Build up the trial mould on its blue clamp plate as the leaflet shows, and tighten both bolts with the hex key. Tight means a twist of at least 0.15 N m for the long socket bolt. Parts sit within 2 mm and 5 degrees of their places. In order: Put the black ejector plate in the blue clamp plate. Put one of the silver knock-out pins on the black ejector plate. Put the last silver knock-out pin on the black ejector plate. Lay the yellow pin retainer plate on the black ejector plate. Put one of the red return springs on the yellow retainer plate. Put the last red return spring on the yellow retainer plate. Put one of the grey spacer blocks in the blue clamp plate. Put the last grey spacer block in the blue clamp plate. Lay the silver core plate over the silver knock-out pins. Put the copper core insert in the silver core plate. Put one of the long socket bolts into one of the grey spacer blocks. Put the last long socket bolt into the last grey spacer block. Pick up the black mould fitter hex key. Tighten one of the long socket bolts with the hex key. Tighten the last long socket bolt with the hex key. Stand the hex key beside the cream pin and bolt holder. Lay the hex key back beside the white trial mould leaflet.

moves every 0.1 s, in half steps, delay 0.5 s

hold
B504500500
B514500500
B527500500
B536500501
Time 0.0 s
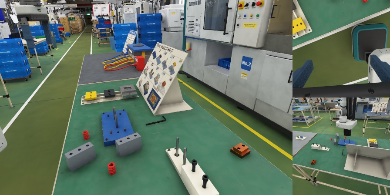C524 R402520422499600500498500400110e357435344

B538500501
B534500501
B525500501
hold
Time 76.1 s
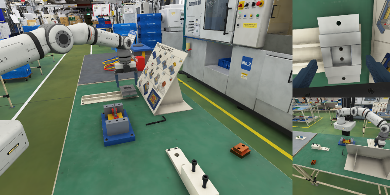C524 R469588492500600499596500527093e421512414

R500518500
hold
R500500500
hold
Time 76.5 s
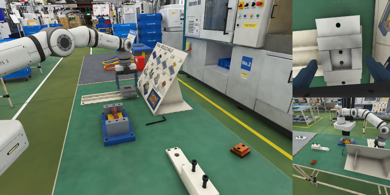C524 R469593493500600499596500527093e421517415

R500500500502500499460
R500500500500500500460
R499498498500500500460
R500500500500500500460
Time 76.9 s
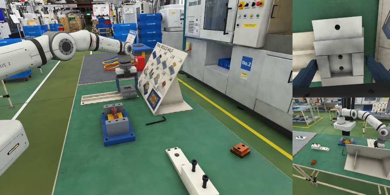C524 R469595493500600500596500527093e421519415

R500500500500500500490
R500500500500500500490
R500500500500500500490
hold
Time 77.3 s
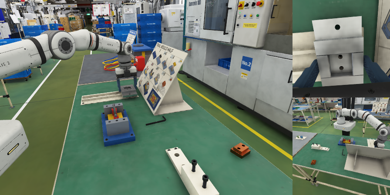C524 R469595493500600500596500527080e421518415

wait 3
R500472488
R499444472
R499422442
R495424411
R495436392
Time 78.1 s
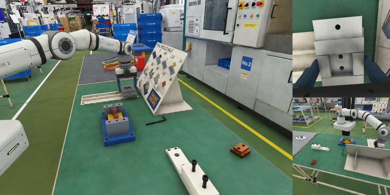C524 R469595493500600500596500527080e421518415

R497446386
R495456384
R496462382
R495466380
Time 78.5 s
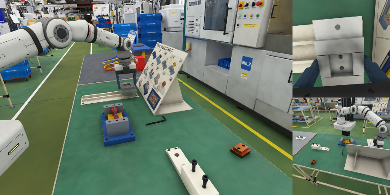C524 R468585485500600500596500527080e420496408

R496468382
R496470382
R498474381
R497478379
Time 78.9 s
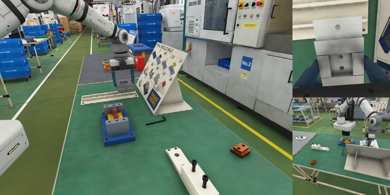C524 R468576462500600500596500527080e417473393

R495480380
R495486384
R496494393
R498510423
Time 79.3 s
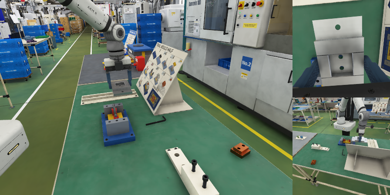C524 R467570438500600500596500527080e414458378

R500518455
R501516483
hold
R501496497
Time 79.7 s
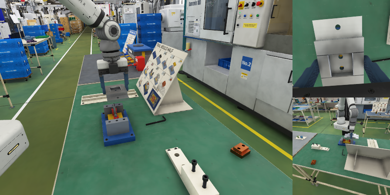C524 R466568415500600500596500527080e410450365

hold
R500496500
R500500500
R500504500
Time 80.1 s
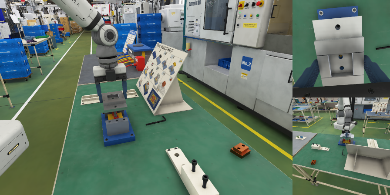C524 R466571406500600500596500527080e411449363

R499508498
R499508498
R498508501
R500508500
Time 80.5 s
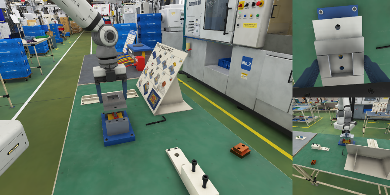C524 R466571406500600500596500527080e411449363

R500508500
R499508498
R500508500
R498510501
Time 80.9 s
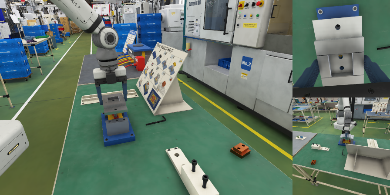C524 R466573406500600500596500527080e412450364

R500508500
R499508498
R499508498
R500510500
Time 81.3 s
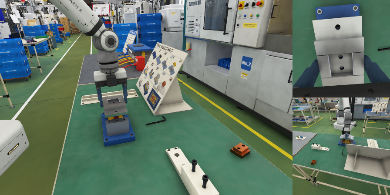C524 R466575406500600500596500527080e413451365

R500510500
R500508500
R497508499
R500506500
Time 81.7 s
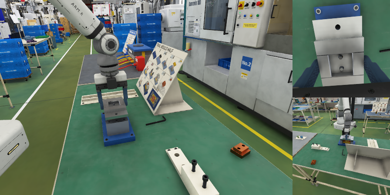C524 R466578406500600500596500527080e415452366

hold
hold
R500500500500500500510
hold
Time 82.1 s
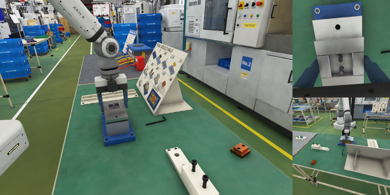C524 R466580406500600500596500527080e416453367

hold
hold
R499496498
R499470498
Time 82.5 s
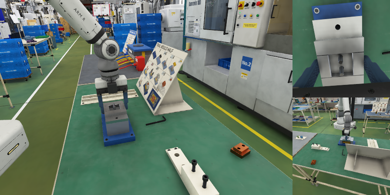C524 R466581406500600500596500527080e416454367

R505444497500502500500
R532440487503510501500
R564458471506522501460
R591482461508530502460
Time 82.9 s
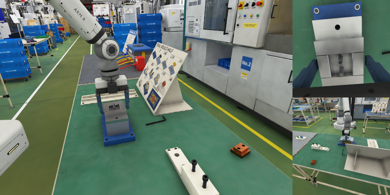C524 R466581406500600500596500527090e416454367

R601498457510534501460
R602508459510538501462
R604512458510538501500
R604514458511538498500
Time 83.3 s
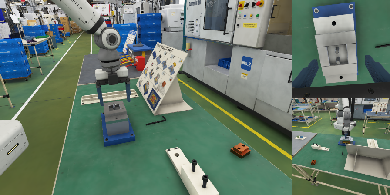C524 R472571404500600502598500520090e415451362

R601514457511538498500
R601514457511538498500
R604516458510538496500
R604518458510538494500
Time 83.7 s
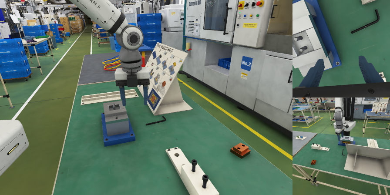C524 R492572395500600509600500495057e426456358

R602518459510538494500
R602518459510538494500
R604520458508538495500
R605520457507538493500
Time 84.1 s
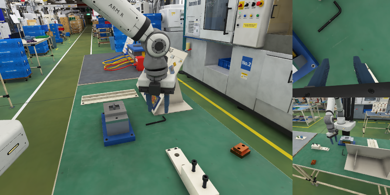C524 R513575387504599515595501469046e437465353

R605522457507538493500
R604524455508538490500
R604526458508538490500
R599528458506534491500
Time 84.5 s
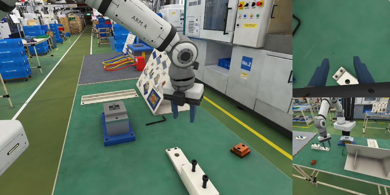C524 R534579379512597519583501445046e448475349

R588532463505530492500
R564534474503522493500
R538530485501512494500
R517518494
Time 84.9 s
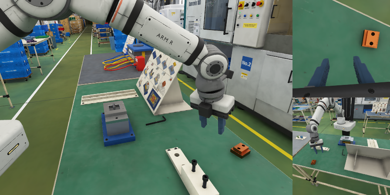C524 R555584370522595520566500425046e458490344

hold
hold
R498498501500500500500
hold
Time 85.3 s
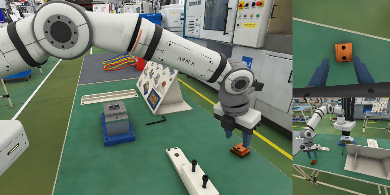C524 R569591364528594518553500416046e464505342

hold
R506510506
R511522510500502500500
R512530511
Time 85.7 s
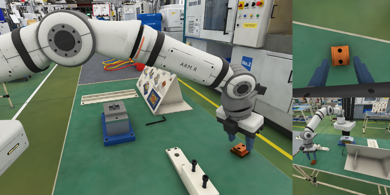C524 R569592364529594518553500415046e465506342

R509524506
R504514502
hold
hold
hold
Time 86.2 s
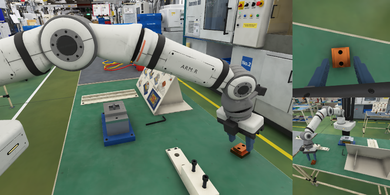C524 R571595365529594518553500415046e466512343

R500498500500500500460
R500500500500500500460
R500500500500500500460
R498500501500500500465
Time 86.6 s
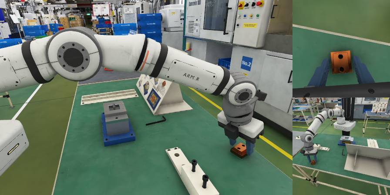C524 R572597366529594518552500415046e466514343

hold
hold
R500498500
hold
hold
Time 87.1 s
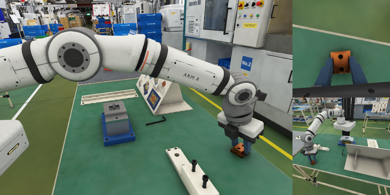C524 R572597366529594518552500415028e466514343

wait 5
R484474505500496500500
R464452514500490500500
R433438528500478500500
R408446537500468500500
R395454543500464500500
R389458542501462502500
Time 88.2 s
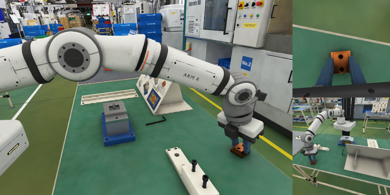C524 R572597366529594518553500415028e466512343

R387462543499460503500
R389464545499460503500
R389466545498460501500
R389466545500460500500
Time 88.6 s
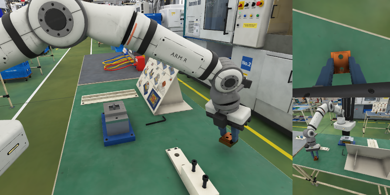C524 R558587371526594522566500425028e457489345

R387468543501458502500
R389470545501458502500
R387472543499458503500
R387472543498460501500
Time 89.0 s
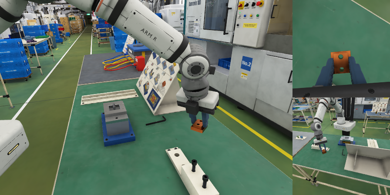C524 R535579380519594528583500445028e446472347

R387472543498460501500
R386474544501458502500
R386476544501458502500
R387478543501460502500
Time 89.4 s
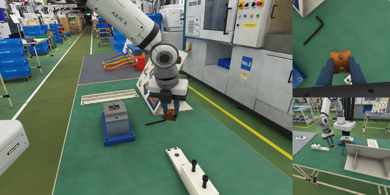C524 R513574389510594532595500470028e434460349

R392482542498462501500
R399490538498466501500
R426504528501476502500
R454514517501486502500
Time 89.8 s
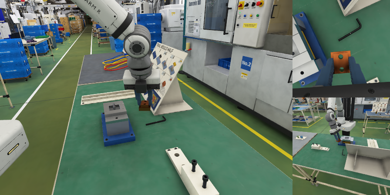C524 R490568397501594534600500498028e422452352

R481514507
hold
R500500500
hold
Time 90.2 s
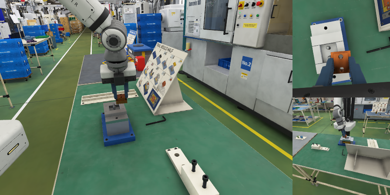C524 R469566405493595532597500522028e413447354

hold
hold
hold
R500502500
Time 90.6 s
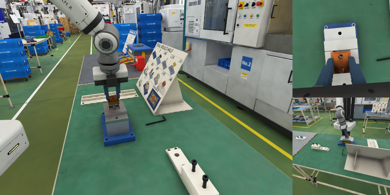C524 R466568406491594532597501526028e413447355

R500506500
R500510500
R500510500
R500512500
R500512500
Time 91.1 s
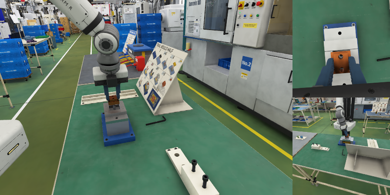C524 R466568406491594532597501526028e413448355

R500512500
R499510498
R499510498
R499510498
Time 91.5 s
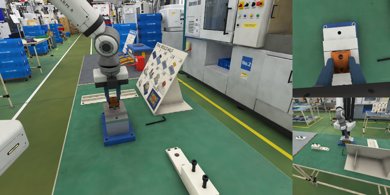C524 R466571406491594532597501526028e414448356

R500510500
R500512500
R500512500
hold
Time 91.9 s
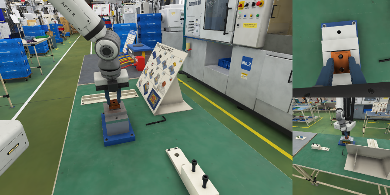C524 R466573406491594532597501526028e416449356

hold
hold
R500498500500500500510
hold
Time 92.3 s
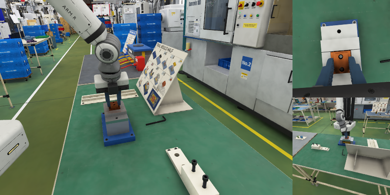C524 R466576406491594532597501526028e417451357

hold
R499500498
R501496497
R504474495
R512450485
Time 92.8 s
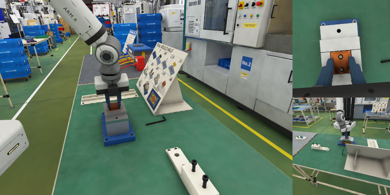C524 R466576406491594532597501526028e418451357

R534446460496500498500
R557458433491500496492
R572476419489500498500
R574488415489500498500
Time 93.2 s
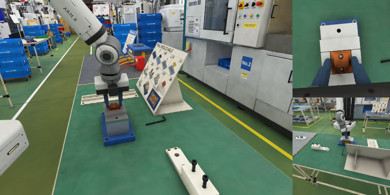C524 R466576406491594532597501526038e417450357

R574496415486500497500
R576502414486500497500
R576506414486500497500
R575508412488500496500
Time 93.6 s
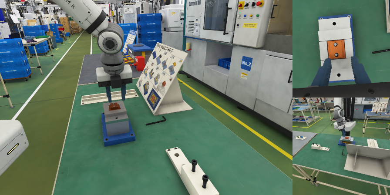C524 R474566397492596528597500526038e416448351

R575508412487500494500
R576510414487500494500
R574514415488500496500
R574516415488500496500
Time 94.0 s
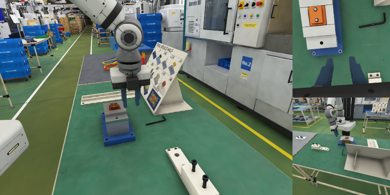C524 R489566380493598521597501526030e423451346

R574520415488500496500
R572522416486500497500
R568526421488500496500
R560528431490500495500
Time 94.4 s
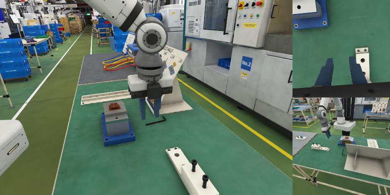C524 R504568363496599513596500526030e432457341

R543530452493500497500
R527528471
R511518488497500499500
hold
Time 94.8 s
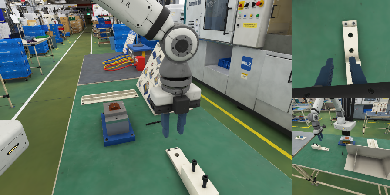C524 R519572346498600504596501526030e442465336

R498500501
hold
hold
hold
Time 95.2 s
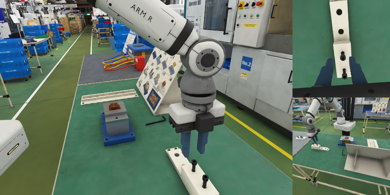C524 R527578337499600501596501526030e447471333

hold
R498500501
hold
hold
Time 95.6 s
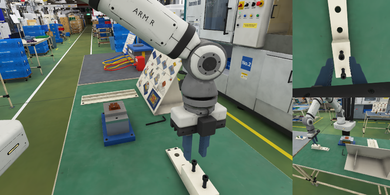C524 R527578337500600500596500526030e447471333

R500500500
hold
hold
R500512500
R503526501
R503532501
R503524501
R498512501
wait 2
R500500500
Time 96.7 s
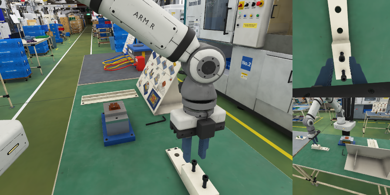C524 R527582337500600500596500526030e449473333

R500500500500500500470
hold
hold
hold
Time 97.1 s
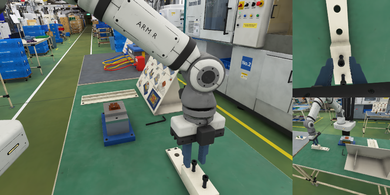C524 R527584337500600500596500526030e449474334

hold
hold
hold
hold
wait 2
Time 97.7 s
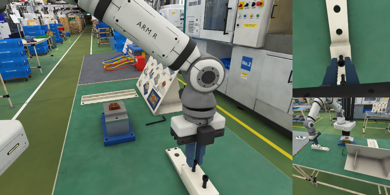C524 R527584337500600500596500526012e449474334

R499476498
R499450498
R499432498
R498432501
R492432510
R482432523
R463438550
R447450574
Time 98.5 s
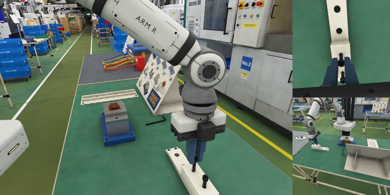C524 R527578337500600500596500526012e446471333

R435460588
R432468591
R432474591
R433478592
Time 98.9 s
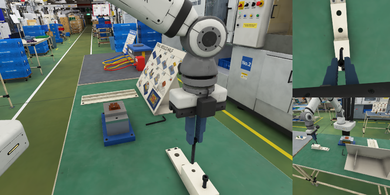C524 R525565340500600500596500526012e440464335

R431482593
R430486594
R430488594
R432490595
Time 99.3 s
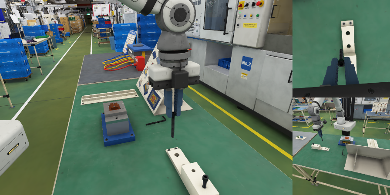C524 R512557357500600500596500526012e429455343

R431492593
R431494593503500501500
R430498594
R431500596
